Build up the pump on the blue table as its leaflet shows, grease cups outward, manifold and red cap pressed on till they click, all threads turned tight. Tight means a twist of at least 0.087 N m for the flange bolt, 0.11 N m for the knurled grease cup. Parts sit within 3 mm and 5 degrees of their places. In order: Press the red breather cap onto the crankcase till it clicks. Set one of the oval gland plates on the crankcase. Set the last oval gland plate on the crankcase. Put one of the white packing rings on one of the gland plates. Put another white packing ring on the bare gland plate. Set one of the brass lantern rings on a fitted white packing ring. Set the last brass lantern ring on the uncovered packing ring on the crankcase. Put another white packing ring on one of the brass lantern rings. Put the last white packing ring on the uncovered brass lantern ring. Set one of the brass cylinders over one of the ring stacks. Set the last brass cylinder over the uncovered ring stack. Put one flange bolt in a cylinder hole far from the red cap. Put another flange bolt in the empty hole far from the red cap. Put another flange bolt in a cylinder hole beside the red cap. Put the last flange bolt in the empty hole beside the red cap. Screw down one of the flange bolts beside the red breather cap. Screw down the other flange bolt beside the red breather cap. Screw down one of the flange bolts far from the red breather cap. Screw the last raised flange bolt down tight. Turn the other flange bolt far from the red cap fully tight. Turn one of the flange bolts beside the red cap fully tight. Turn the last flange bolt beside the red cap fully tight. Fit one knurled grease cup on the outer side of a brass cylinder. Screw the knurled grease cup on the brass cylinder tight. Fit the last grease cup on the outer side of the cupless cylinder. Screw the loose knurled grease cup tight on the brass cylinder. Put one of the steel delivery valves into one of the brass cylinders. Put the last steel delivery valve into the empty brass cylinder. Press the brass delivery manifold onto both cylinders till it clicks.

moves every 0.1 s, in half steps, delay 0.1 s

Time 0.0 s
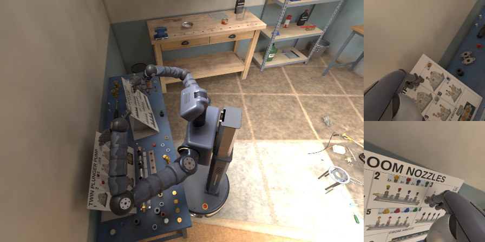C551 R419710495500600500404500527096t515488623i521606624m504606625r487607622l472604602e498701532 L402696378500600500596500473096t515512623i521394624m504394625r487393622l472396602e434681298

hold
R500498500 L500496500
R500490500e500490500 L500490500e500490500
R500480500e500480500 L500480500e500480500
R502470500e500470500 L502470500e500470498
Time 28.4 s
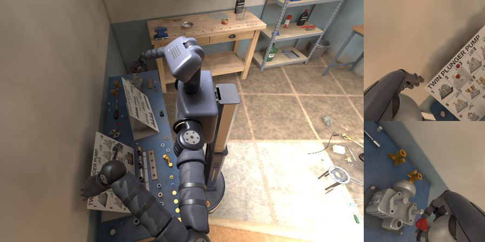C551 R395723578502592540400500504009t515530624i515564625m507545563r490543556l478542551e490653535 L418671308500600500600500500096t515512623i521394624m504394625r487393622l472396602e502646258

R498460500
R498448500
R498450500
R500474502
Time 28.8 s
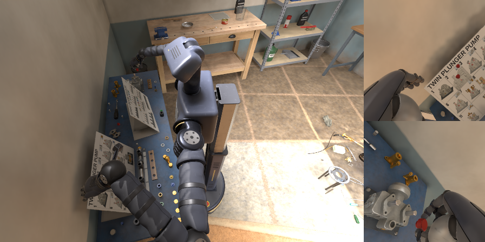C551 R395714579502592540400500504009t515530624i515564625m507545563r490543556l478542551e491650535 L418671308500600500600500500096t515512623i521394624m504394625r487393622l472396602e502646258

R500500500498500498500
R498508500
hold
hold
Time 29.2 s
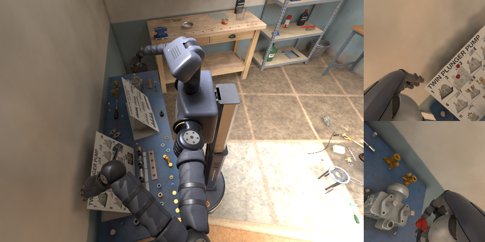C551 R395714579502592539400501504009t515530624i515564625m507545563r490543556l478542551e491651535 L417671308500600500600500500096t515512623i521394624m504394625r487393622l472396602e502646258

hold
hold
R500520502500508502500
R499542504500518500500
R496564503500526500500
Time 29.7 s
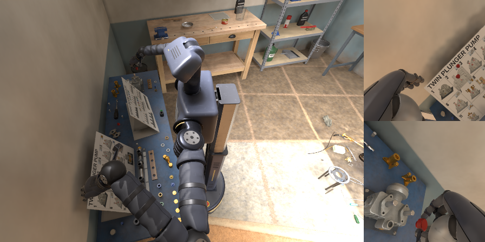C551 R395717579503592539400500508009t515530624i515564625m507545563r490543556l478542551e490652535 L418671307500600500600500500096t515512623i521394624m504394625r487393622l472396602e502646258

R496576503500530500500
R496572503502528500500
R499558504502522500500
R500542502500512500500
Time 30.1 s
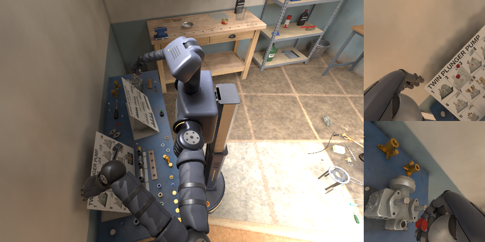C551 R394731580511592537404500528009t515530624i515564625m507545563r490543556l478542551e483658533 L417671308500600500600500500096t515512623i521394624m504394625r487393622l472396602e502646258

R500528500500504500500
R500514500
hold
hold
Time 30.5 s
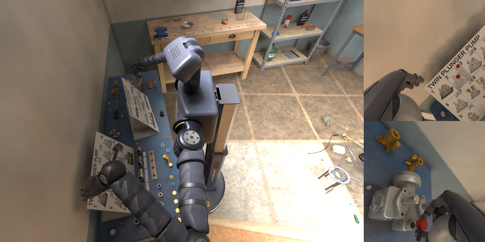C551 R395736580513592537405501531009t515530624i515564625m507545563r490543556l478542551e482660533 L418671308500600500600500500096t515512623i521394624m504394625r487393622l472396602e502646258

hold
R500504500
R502510500
R502512500
R502512500
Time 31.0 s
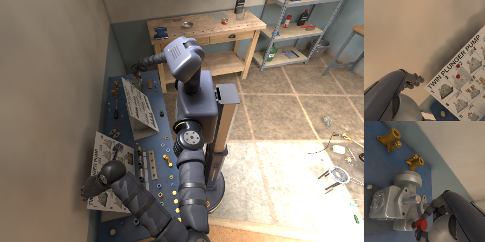C551 R395738580513592537405501531009t515530624i515564625m507545563r490543556l478542551e482661532 L418671308500600500600500500096t515512623i521394624m504394625r487393622l472396602e502646258

R500512500
R500512500
R500512500
R500516500
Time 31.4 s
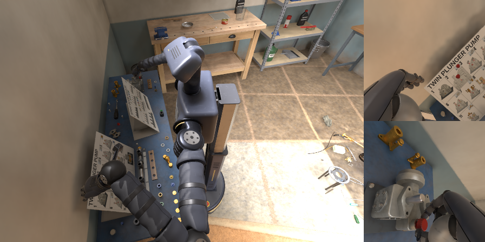C551 R395740580512592537405500531009t515530624i515564625m507545563r490543556l478542551e481662532 L418671307500600500600500500096t515512623i521394624m504394625r487393622l472396602e502646258

R500516502
R502512502t503513497
R502514502
hold
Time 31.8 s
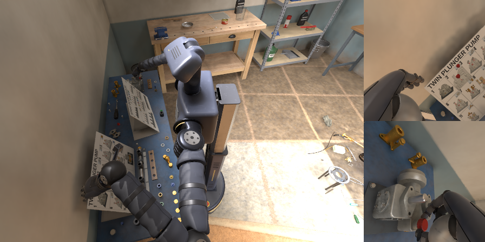C551 R395741580512592537405500531009t514530624i515563625m507545563r490543556l478542551e480663532 L418671307500600500600500500096t515512623i521394624m504394625r487393622l472396602e502646258

R500514502
hold
R502506502
R502500502
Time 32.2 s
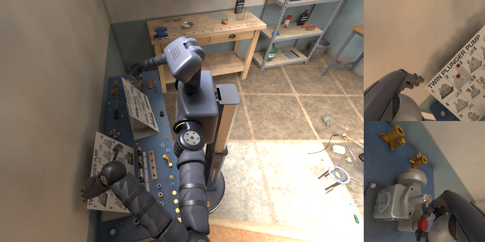C551 R395741579512592537405500531009t515530624i515563625m507545563r490543556l478542551e480663532 L418671307500600500600500500096t515512623i521394624m504394625r487393622l472396602e502646258

hold
hold
hold
hold
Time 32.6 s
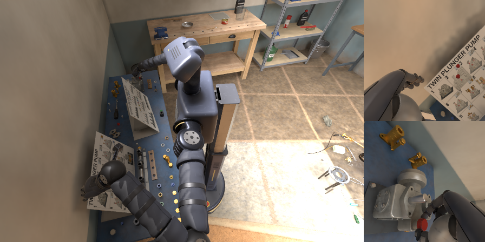C551 R395741579512592537405500531009t515530624i515564625m507545563r490543556l478542551e481662532 L418671307500600500600500500096t515512623i521394624m504394625r487393622l472396602e502646258

Rt502510497i502490497
Rt501503499i501497499
Rt500499500i500501500
Rt500498500i500502500
Rt500497500i500503500
Rt500496500i500503500
hold
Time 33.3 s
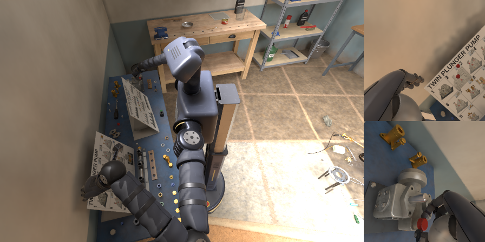C551 R395741580513592537405501531014t515527624i516567625m507545563r490543556l478542551e481663532 L417671308500600500600500500096t515512623i521394624m504394625r487393622l472396602e502646258

Rt500497500m500499503r500498502l500499502
R500494500i500501500m500499506r500499504l500499503
R500478500m500500507r500498507l501498505
R500460500i500501500m500500506l501499503
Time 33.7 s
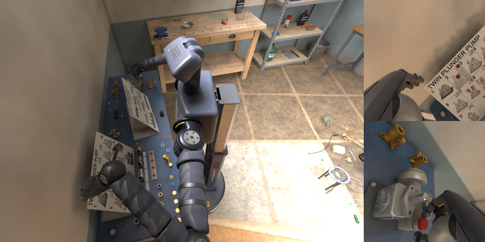C551 R395741580513592537405501531017t515524624i515569625m507544567r490542559l478541554e481662532 L417671308500600500600500500096t515512623i521394624m504394625r487393622l472396602e502646258

R500458500m499500506r500500504l501498503
R500464500m500499504r500500502l501499503
R498480498m500500502r500500502
Rm500500501r500500502
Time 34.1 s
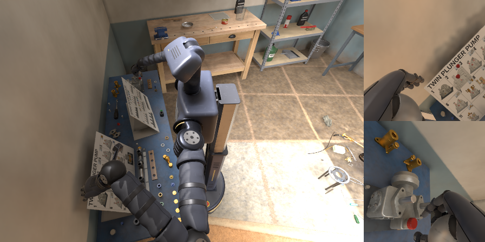C551 R395733580512592537405500531018t515524624i515570625m506543573r490541564l479539558e483659533 L418671308500600500600500500096t515512623i521394624m504394625r487393622l472396602e502646258

Rr500500502l500500501
hold
hold
hold
Re504508499
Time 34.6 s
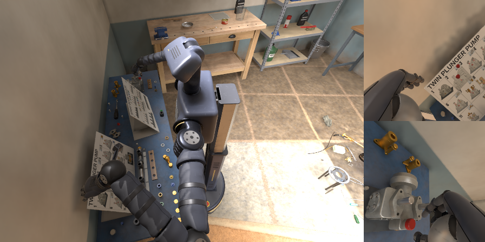C551 R395733580512592537405500531018t515524624i515570625m506543574r490541566l479539559e483659533 L418671308500600500600500500096t515512623i521394624m504394625r487393622l472396602e502646258

Re504516499
Re507522496
hold
Re505520497
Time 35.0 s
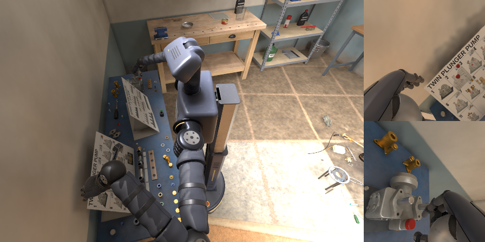C551 R395733580512592537405500531018t515524624i515570625m506543574r490541566l479539559e484662533 L417670308500600500600500500096t515512623i521394624m504394625r487393622l472396602e502645258

Re507526496
Re507528494
Re503524495
Re505528493
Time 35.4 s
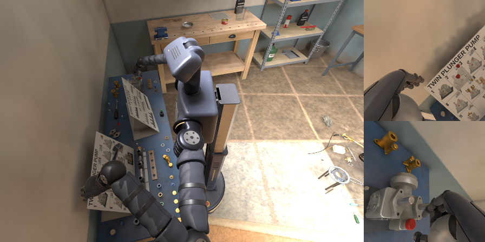C551 R395732580512592537405501531018t515524624i515570625m506543574r490541566l479539559e486667532 L417670308500600500600500500096t515512623i521394624m504394625r487393622l472396602e502646258

R500500500e504534491
Re502534489
Re501540485
Re501540484
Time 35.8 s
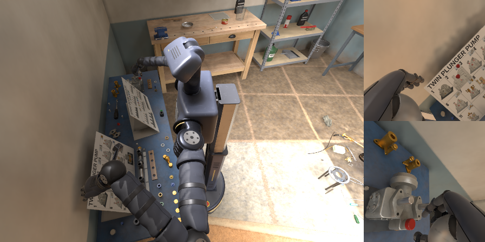C551 R395732580512592537405500531018t515524624i515570625m506543574r490541566l479539559e486675529 L417670308500600500600500500096t515512623i521394624m504394625r487393622l472396602e502646258

hold
hold
hold
R503482493500498500500
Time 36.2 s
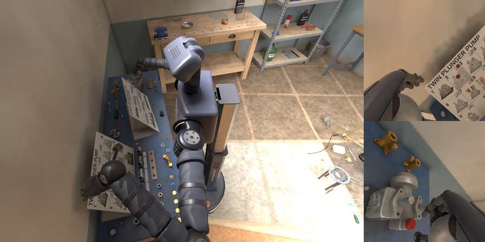C551 R395733580513592537405501531018t515524624i515570625m506543574r490541566l479539559e486678528 L417671308500600500600500500096t515512623i521394624m504394625r487393622l472396602e502646258

R507464482498494500500
R517454456493482504500
R528456429486472503500
R527462421484472501500
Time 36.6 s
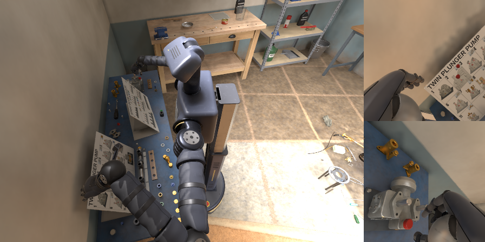C551 R397725573508593535402500522018t515524624i515570625m506543574r490541566l479539559e495668533 L417671308500600500600500500096t515512623i521394624m504394625r487393622l472396602e502646258

R520470427486474501500e541458512
R517476433486476501500e540512498
R522476430484474499500e543536491
R531466414482466500500
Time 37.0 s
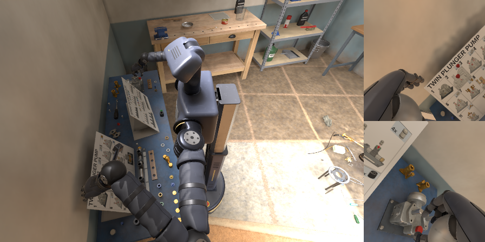C551 R401719557501596527400500503018t515524624i515570625m506543574r490541566l479539559e504666534 L417671307500600500600500500096t515512623i521394624m504394625r487393622l472396602e502646258

R536460399479460498500
R536458397479460496500
R529460402480462494500
R525468413482466493500
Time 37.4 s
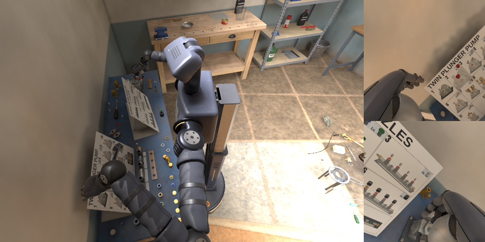C551 R408711536497599513403500476018t515524624i515570625m506543574r490541566l479539559e510672531 L418670307500600500600500500096t515512623i521394624m504394625r487393622l472396602e502646258

R522474428485472495500
R518478441487478495500
R515482454491482496500
R510486467493486497500
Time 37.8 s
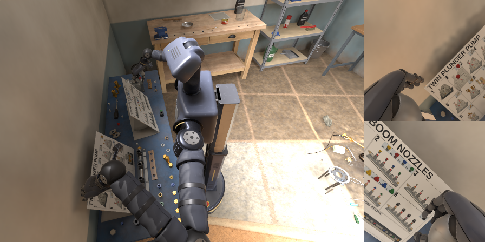C551 R412705521499600503410501457018t515524624i515570625m506543574r490541566l479539559e511673531 L418671308500600500600500500096t515512623i521394624m504394625r487393622l472396602e502646258

R506492480495492497500
R502496491
R500500498
hold
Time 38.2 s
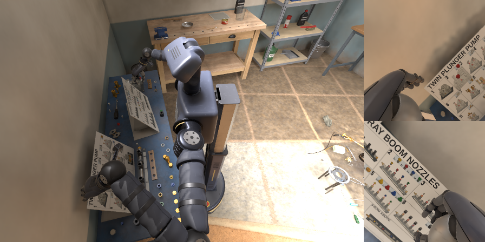C551 R413704517500600501412501453018t515524624i515570625m506543574r490541566l479539559e510672531 L417671308500600500600500500096t515512623i521394624m504394625r487393622l472396602e502646258

hold
B498500498
B492500493
B482500484
